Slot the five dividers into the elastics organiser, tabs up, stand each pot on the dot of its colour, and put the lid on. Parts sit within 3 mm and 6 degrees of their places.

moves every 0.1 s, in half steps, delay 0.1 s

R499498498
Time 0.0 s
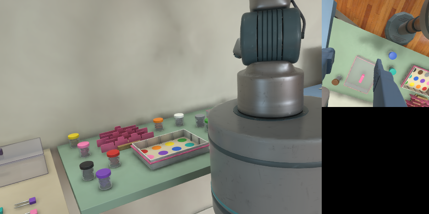C517 R596564528500600500415500447090e577427469

R499504498
R498516496e501520502
R500532496e500536500
R500542496e501546502
R499542498e502546504
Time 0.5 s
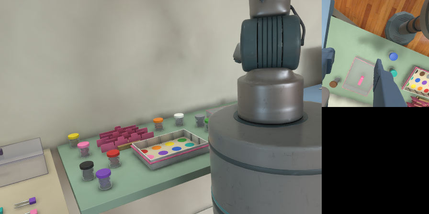C517 R596569528500600500415500447090e577431469

R499536498e500542500
R499522498e498530496
hold
hold
hold
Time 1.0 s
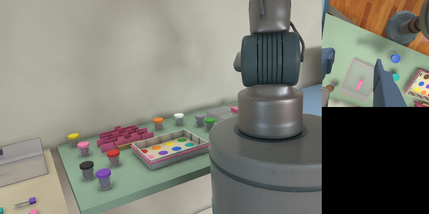C517 R596576528500600500415500447090e577439469

hold
hold
R479500499500494500460
R454504503500488500460
R423508507500478500460
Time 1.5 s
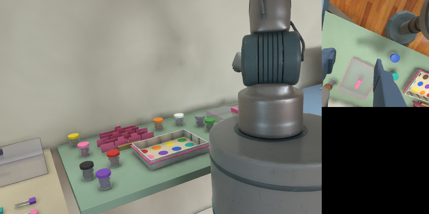C517 R593576528500600499417499445080e577439469

R397512509500470500460
R385514511500466500460
R383514512501466502500
R383514512501466502500
R383514512501466502500
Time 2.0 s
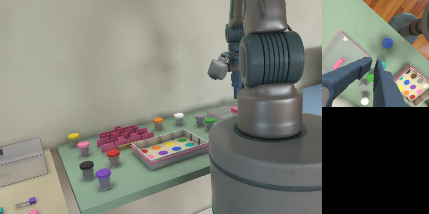C517 R565581531501600499436500424010e564440473

R381514513501466502500
R383514512499466503500
R383514512499466503500
R383514512501466502500
R382514515502466504500
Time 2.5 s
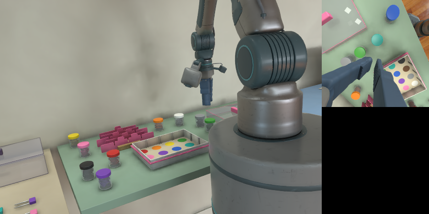C517 R533585535501600499463499407010e548444478

R383516512500466504500
R383516512499466503500
R382516515501466502500
R382516515501466502500
R384518514501466502500
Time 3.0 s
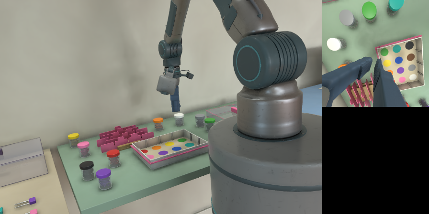C517 R501590538501600499494499400010e531452483

R384518514501466502500
R384518514501466502500
R384520514501466502500
R386522515499466503500
R394522513499468503500
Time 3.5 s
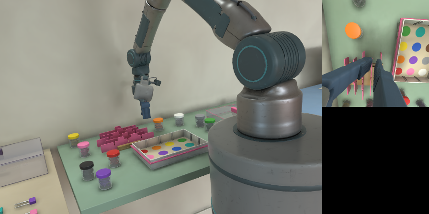C517 R469596541501600499526498404010e513465485

R407520511501472502500
R435514508501482502500
R464508505501490502500
R487504502
R498504501
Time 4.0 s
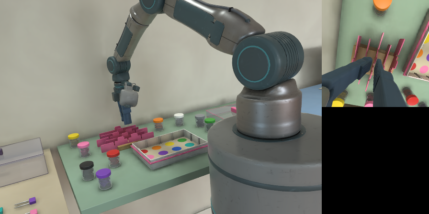C517 R450601543501600498544498410010e501479487

R503502501501500502500
hold
hold
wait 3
R504496498
hold
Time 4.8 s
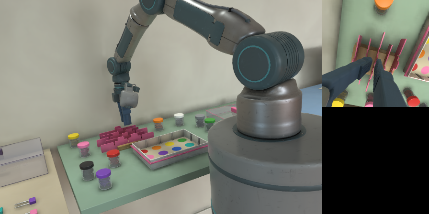C517 R450601543500600499544499410010e501479487

R504496498
hold
hold
R503510492
R504522485
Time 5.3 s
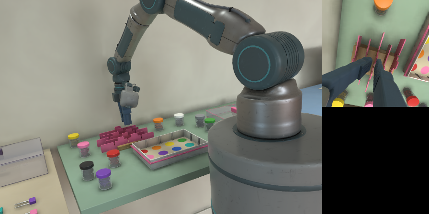C517 R450601543500600499544499410010e501479487

R503528487
R503526496
R502530499
R502534499
R501526502
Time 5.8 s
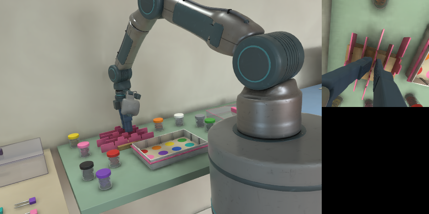C517 R451610541501600499544498410010e500483488

R500512504
R501504502
hold
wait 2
R502496499500500500490
hold
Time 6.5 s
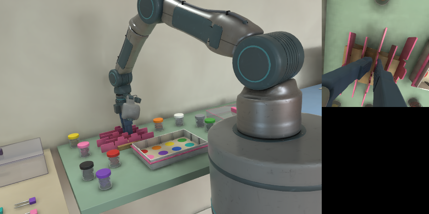C517 R450613542500600499544499410010e499486489

hold
hold
hold
hold
R502492499
R502482499
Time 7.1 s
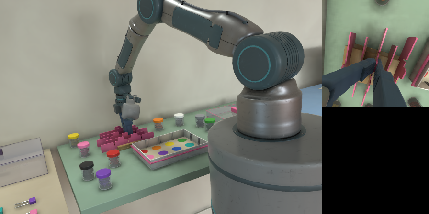C517 R450613542501600499544499410002e499486489

R502464499
R502446499
R512436492
R528436484
R552450469
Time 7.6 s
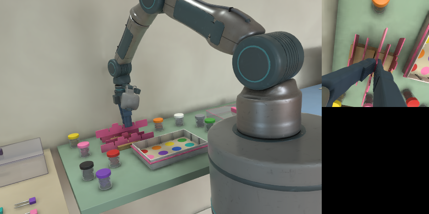C517 R452601541500600499544499410002e501479487

R579466452499500498500
R595480439501498497500
R598490437500498496500
R601496438
R599498439500500496500
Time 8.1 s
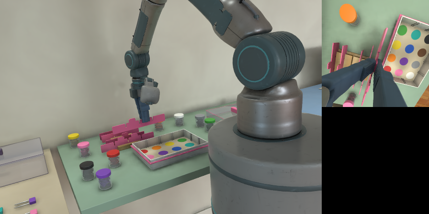C517 R474595528502600500545499411002e512460479

R596504441
R587512445
R568516457499498498500
R544510471
R521506485
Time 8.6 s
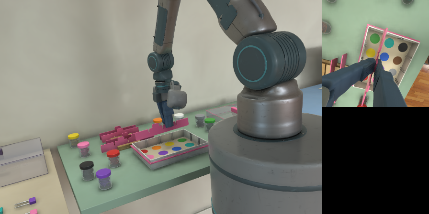C517 R497598515503600500546499411002e522451476

R508504494
R504504498
hold
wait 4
R499498498
hold
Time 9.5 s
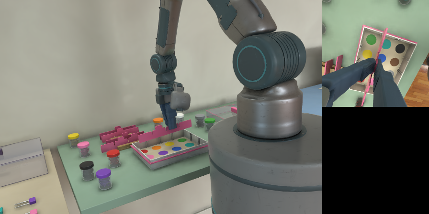C517 R498599514503600500546499411002e522451476

hold
R501498497
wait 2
R498504496501500497500
R497512495
R498514496
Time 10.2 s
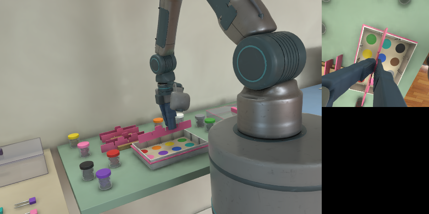C517 R498600513504600500546498411002e521451476

R500508500
R502502499
hold
hold
hold
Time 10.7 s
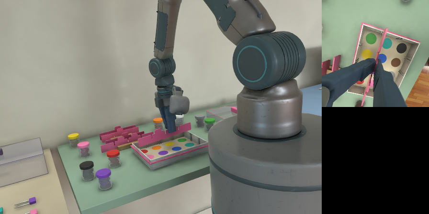C517 R498602513505600501546498411002e520453477

R499502498500502500500
R499506498
R501510497
R502510499
R499508498
R496506497
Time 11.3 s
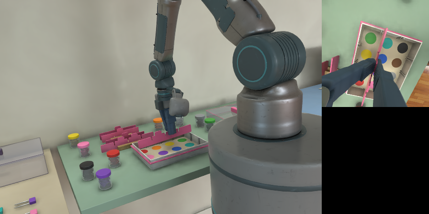C517 R498605513505600500545498411002e519455479

R498512496
R502520499499500503500
R503528501498498505500
R504532498496500506500
R504526498
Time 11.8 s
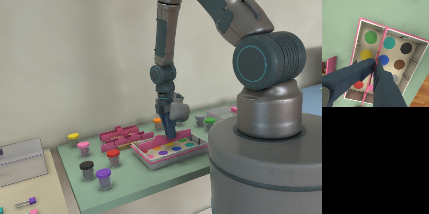C517 R497610513503600500545499411002e518458482

R501514497
R501504497
hold
hold
R502500499500500500510
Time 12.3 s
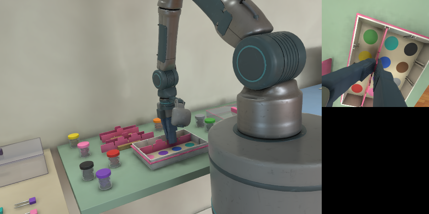C517 R497614513501600499545498411002e517461484

R502500499500500500504
R501498497
R502492495
R502472495
R502444499
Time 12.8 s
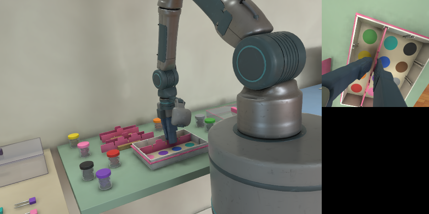C517 R498613512501600499545498411010e517461484

R492434502
R475444508
R447462520
R420476531
R402488536
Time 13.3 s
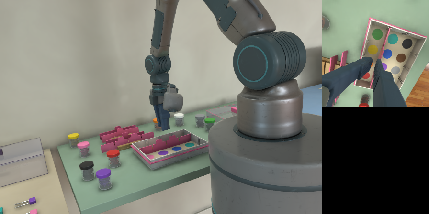C517 R489600516501600499545498411010e519453477

R395494537501502502500
R401502534
R411512531
R430516526
R457512517
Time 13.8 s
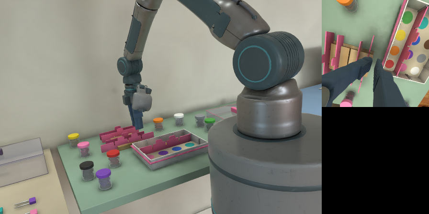C517 R463601525502600499544498410010e507464479

R479506508
R494502501
R502502499
hold
hold
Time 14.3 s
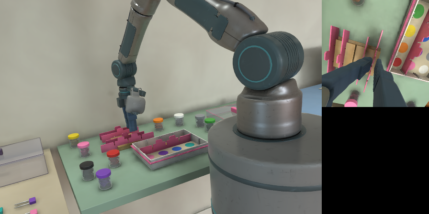C517 R458603526501600499544499410010e503468480

R502498499
hold
R502508499
R504524500
R504536500
R503538501
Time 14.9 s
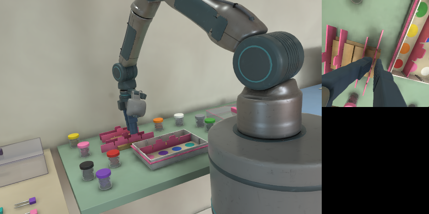C517 R458607526501600499544499410010e502470481

R502532499
R499520503
R499508503
hold
hold
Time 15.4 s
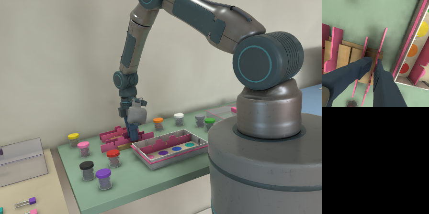C517 R458613527501600499544499410010e500475483

hold
hold
R502498499500500500490
hold
hold
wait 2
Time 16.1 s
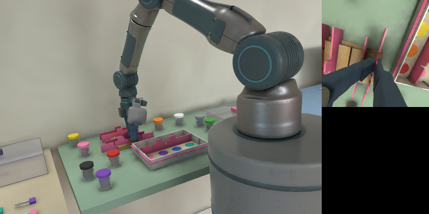C517 R458613527501600499544499410002e500475484

hold
R502492499
R504482498
R504466498
R502444499
R511436495
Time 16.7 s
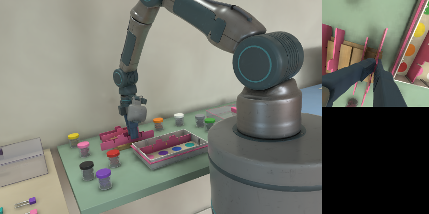C517 R458610527501600499544499410002e501473482

R526438485
R550450470
R576466455
R593480444501500497500
R596490443
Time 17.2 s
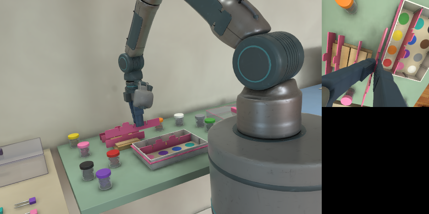C517 R468596521500600499544499410002e510459476

R596496443500500496500
R596500443
R593504444500500496500
R586512448
R567514460
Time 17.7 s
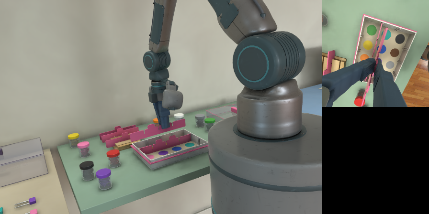C517 R494596506502600501544500410002e521448470

R543510474
R521506487
R508504494
R501504497
hold
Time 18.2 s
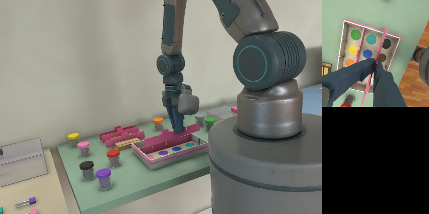C517 R505599500504600500544499410002e524446471

hold
hold
R498508496
R497518495501498497500
R498524496
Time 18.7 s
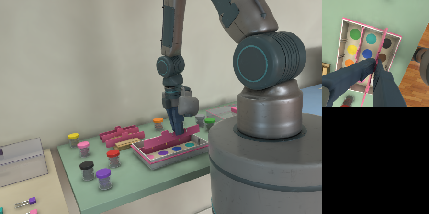C517 R505601500504600500544499410002e523447472

R499522498
R499514498
R498508496
R501512497
R502520499499500503500
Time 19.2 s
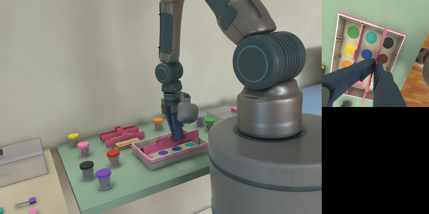C517 R504606500505600501545499411002e520451474

R503528501498500505500
R504532498496500506500
R502526499498500505500
R501514497499500503500
R501504497
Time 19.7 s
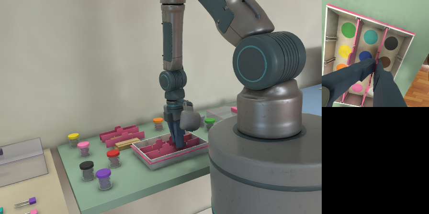C517 R504614500501600499545499411002e518457480

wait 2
R502498499500500500510
R502498499500500500504
R501496497
R503492496
R502474495
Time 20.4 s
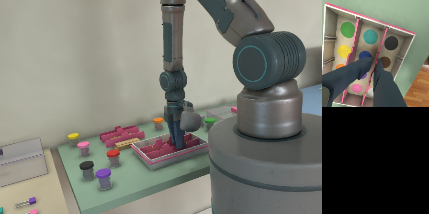C517 R504614500501600499545498411010e518457481

R501446497
R493434504
R478444513
R454464528
R428476543
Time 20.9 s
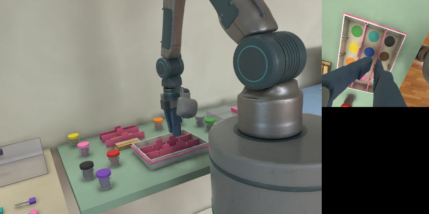C517 R501601501501600499545499411010e522449473

R412486551
R406494554
R408498553501502502500
R408498553
R408498553
